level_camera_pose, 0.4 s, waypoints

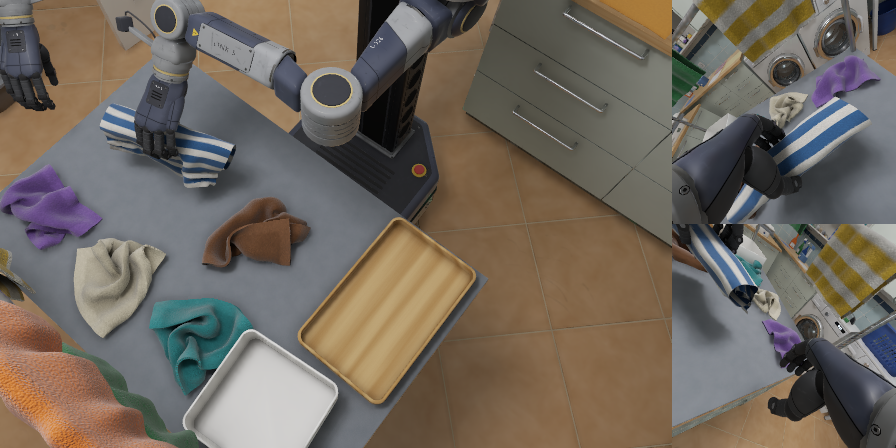R -578 987 685, 1 99 -14, 6 -14 -99, 50, tips 15 15 125, 21 79 125, 4 79 126, -12 80 122, -27 82 109. L -323 948 561, -2 100 -3, 44 3 90, 51, tips 16 -11 124, 21 -78 125, 4 -77 126, -13 -75 122, -28 -73 110. Base. Camera 1099, 0 93 37, 100 0 0
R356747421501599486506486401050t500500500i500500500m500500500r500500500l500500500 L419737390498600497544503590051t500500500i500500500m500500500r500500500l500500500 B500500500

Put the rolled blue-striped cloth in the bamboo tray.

R356747421501599486506486401049i500500501l500499500 L432735383499600497524503597037t500480497i500511498m500505499r500503500
